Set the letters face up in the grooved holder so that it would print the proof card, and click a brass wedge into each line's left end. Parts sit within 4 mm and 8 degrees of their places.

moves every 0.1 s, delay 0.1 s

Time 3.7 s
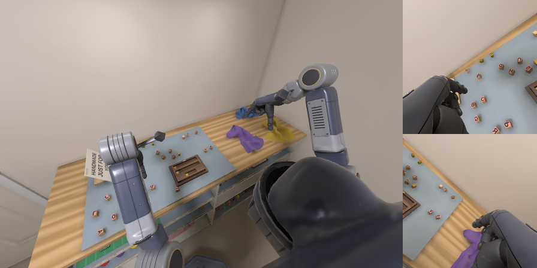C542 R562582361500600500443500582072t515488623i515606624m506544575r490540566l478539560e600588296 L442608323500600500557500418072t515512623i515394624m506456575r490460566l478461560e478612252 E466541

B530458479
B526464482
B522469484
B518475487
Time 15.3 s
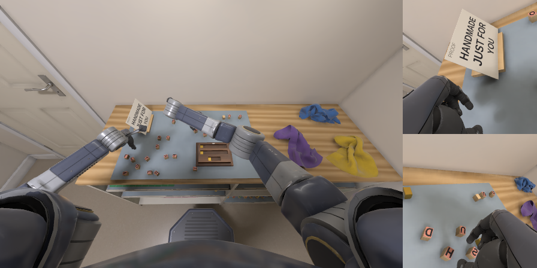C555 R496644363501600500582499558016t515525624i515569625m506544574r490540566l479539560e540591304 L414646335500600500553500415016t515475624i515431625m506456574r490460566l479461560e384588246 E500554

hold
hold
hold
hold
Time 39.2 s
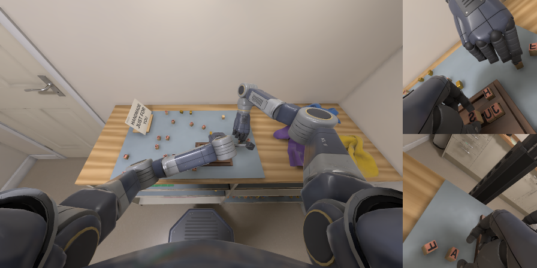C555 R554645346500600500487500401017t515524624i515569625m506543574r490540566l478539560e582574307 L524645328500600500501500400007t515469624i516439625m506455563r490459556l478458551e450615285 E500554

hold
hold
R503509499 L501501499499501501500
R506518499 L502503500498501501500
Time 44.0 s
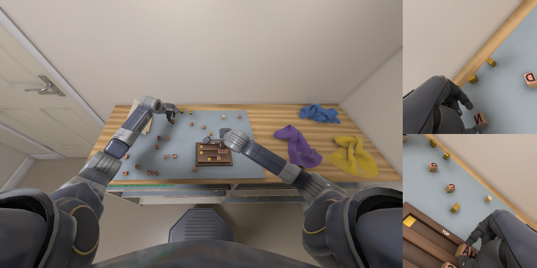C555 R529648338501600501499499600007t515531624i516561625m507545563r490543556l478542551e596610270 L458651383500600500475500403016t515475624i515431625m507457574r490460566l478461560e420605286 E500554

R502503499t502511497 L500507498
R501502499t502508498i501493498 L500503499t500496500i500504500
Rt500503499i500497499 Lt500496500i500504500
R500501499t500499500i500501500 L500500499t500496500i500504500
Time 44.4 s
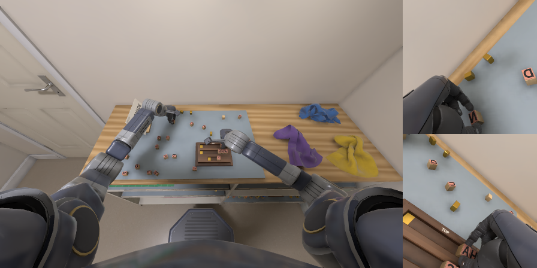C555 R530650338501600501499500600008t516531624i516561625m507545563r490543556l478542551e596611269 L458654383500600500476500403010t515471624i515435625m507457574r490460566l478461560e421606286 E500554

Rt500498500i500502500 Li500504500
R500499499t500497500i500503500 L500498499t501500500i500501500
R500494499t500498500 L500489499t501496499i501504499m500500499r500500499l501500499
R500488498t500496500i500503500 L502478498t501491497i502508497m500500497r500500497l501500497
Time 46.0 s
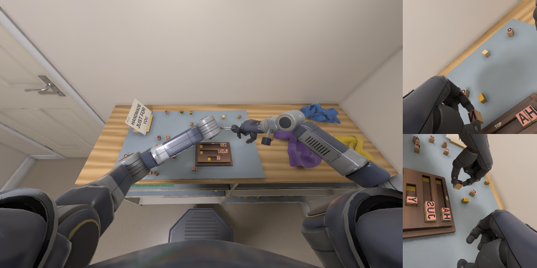C555 R557637338501600500419501558016t515525624i516568625m507543574r490541566l478540559e621584260 L516639344500600501498501400006t515468624i515438625m507456564r490459557l479459552e442611289 E500554

R514496499500482501500l501499501 L521514484
R508497499500488500500 L507517494r500498499
R502498499500493499500 L500511498500500499500
hold
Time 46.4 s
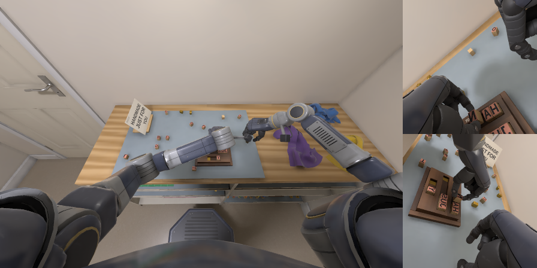C555 R562636338499600500408499538016t515525624i516568625m507543574r490540566l479539560e620584261 L524645338499600500501500400006t515468624i515438625m507455563r490458556l478458551e450611289 E500554

R499500498500500500500
L499499499
L499500499501500500500
L500501498503500500500
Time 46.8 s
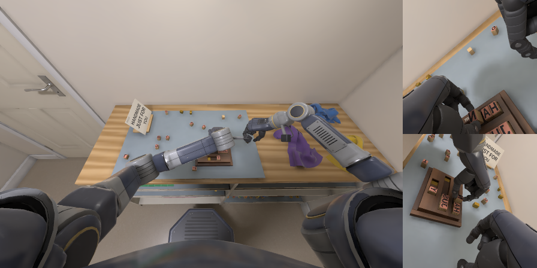C555 R562636338500600500407500536016t515525624i516568625m507543574r490540566l479539560e621584262 L524646338500600500501500400006t515468624i515438625m507455563r490457556l478458551e450612288 E500554

L501502497504499500500
L500504497
L500506498
L500506499
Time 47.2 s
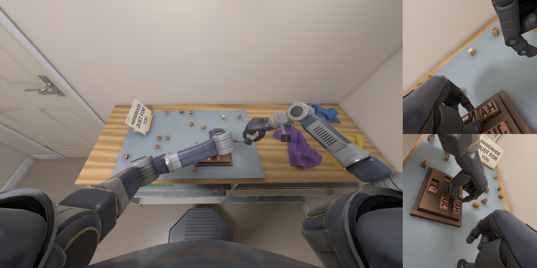C555 R562636338500600500407500536016t515525624i516568625m507543574r490540566l479539560e621584262 L525647337500600504502504400006t515468624i515438625m507455563r490457556l478458551e450613287 E500554

L501505499
L501503499
L501501499t501493498i501507498
R499499499 L500501499t500497499i500503499
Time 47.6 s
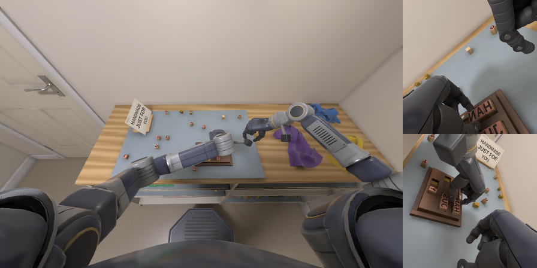C555 R562636338500600500407500536016t515525624i516568625m507543574r490540566l479539560e621584262 L525650337500600504502504400006t515468624i515438625m507455563r490457556l478458551e451613287 E500554

Lt500501500i500499500
Lt500502500i500498500
L499499499t500502500
L499494499
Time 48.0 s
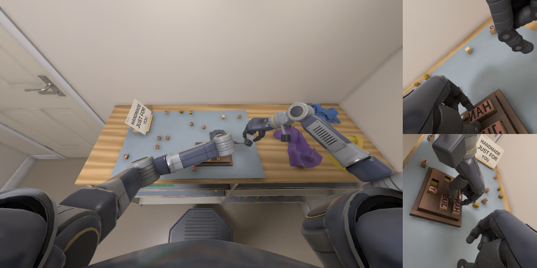C555 R562636338500600500407500536016t515525624i516568625m507543574r490540566l479539560e621584262 L526650337500600504502504400009t515469624i515435625m507455563r490457556l478458551e451613287 E500554

L498488499t500504500i500498500
L496484498e499494506
R498499500 L492482496500502500500t500504500i500498500m500501505r500502504l500501502
R491500503 L482486492500511501500i500498500m499501506r500501504l501502505
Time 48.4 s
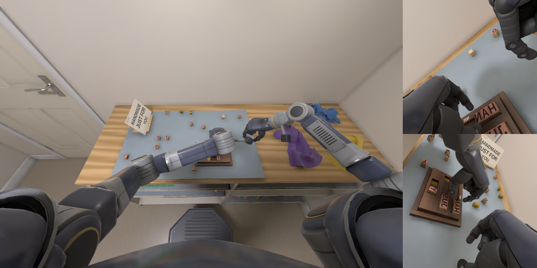C555 R562636338500600500407500536016t515525624i516568625m507543574r490540566l479539560e620584262 L525646337500600504502504400013t515472624i515434625m507455563r490457556l478458551e451612288 E500554

R482501508500502500500 L471492487500521501500m499500506r500502507l500501504
R472501513499510500500 L463496483499529501500m500500506e450513473
R465502517499520500500 L459498481499535501500m500500505r500499503l500500502e446510467
R459502519500527499500e487507521 L459499480499536501500m500501503r500500502e448505465
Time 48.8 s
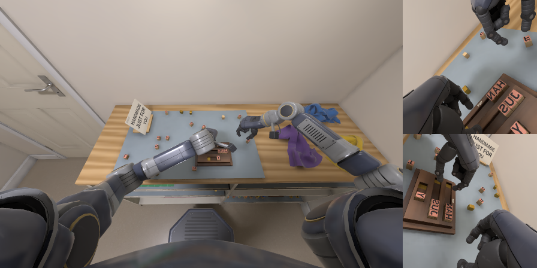C555 R553637343500600499411500546016t515525624i516568625m507543574r490540566l479539560e618584267 L512642331499600503466503406016t515474624i515431625m506456571r490460563l478460556e435616281 E500554

R456502521501532499500e475526521 L460499481499536501500m500500502r500500502l500500502e452497469
R454502523502535500500e462539522 L459499481499536501500e452487476
R453503524501537500500e456532529 L458500482499537501500r500501501
R452503524501537500500e453518537 L457501482499537501500l501500501
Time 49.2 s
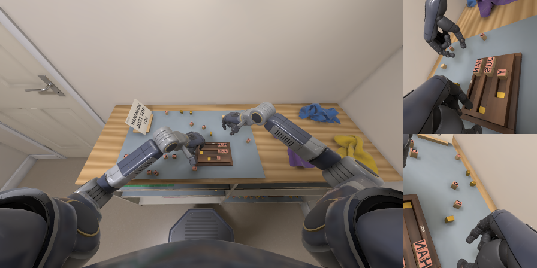C555 R534638353500600499444501583016t515525624i516568625m507543574r490540566l479539560e608593277 L494641323500600503422502438016t515475624i515431625m507457574r490459565l478460558e414615267 E500554

R453503524501537499500e447509541 L456501481499537501500
R453503524501537499500e440502542 L457500481502537502500l501501501e472478488
R453503524501537500500e434495539 L459500482506536502500
R455503523501537503500e432493531 L461500481511534501500
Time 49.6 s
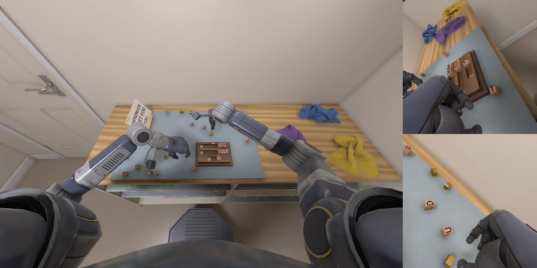C555 R513640364500600499496501600016t515525624i516568625m507543574r490540566l479539560e585598293 L477641314500600506401501490016t515475624i515431625m507457574r490460566l479461559e398605259 E500554

R457503522502536507500e434491522 L461501481514533500500
R463505517504531508500e443492513 L461502481508534500500
R471507514505526508500e453493506 L461502482499535502500
R481510510504519507500 L467504487492530505500
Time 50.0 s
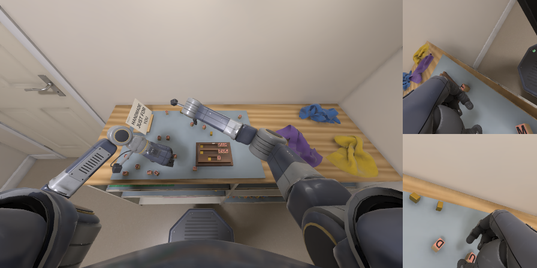C555 R495642373491599505545500589016t515525624i516568625m507543574r490540566l479539560e558594304 L460642307508598519408500540016t515475624i515431625m507457574r490460566l479461559e390599249 E500554

R490509506503513505500 L476507492488524508500
R497506502 L485507496489517509500
R500501500501502501500 L491506497492511507500
L496503497496506504500
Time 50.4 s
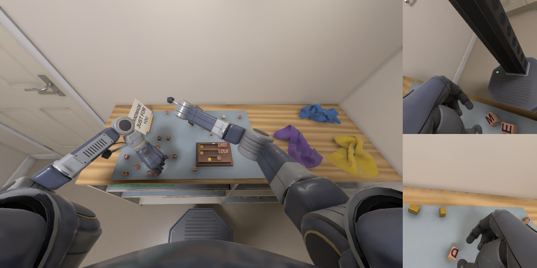C555 R490646376486598510559500581016t515525624i516568625m507543574r490540566l479539560e547594303 L451645302502600502426500568016t515475624i515431625m507457574r490460566l479461559e388592259 E500554

hold
L500500499
hold
hold
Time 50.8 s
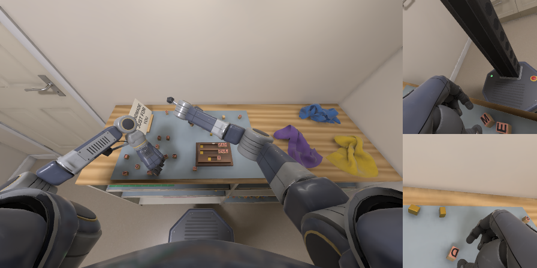C555 R490645376486598511559500581016t515525624i516568625m507543574r490540566l479539560e547594304 L450646302500600500429500570016t515475624i515431625m507457574r490460566l479461559e389591263 E500554

hold
R502499499 L502499499
R503499499 L503499499
hold
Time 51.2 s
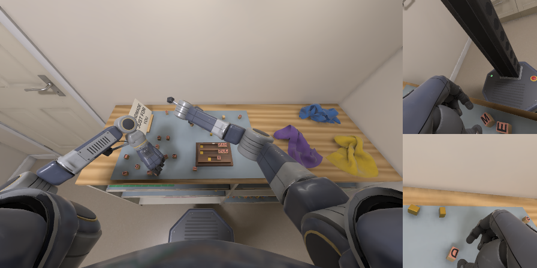C555 R490645376486598510559500581016t515525624i516568625m507543574r490540566l479539560e547594304 L450646302500600500429500570016t515475624i515431625m507457574r490460566l479461559e389591263 E500554

hold
hold
R495509503
R490518506
R493518504
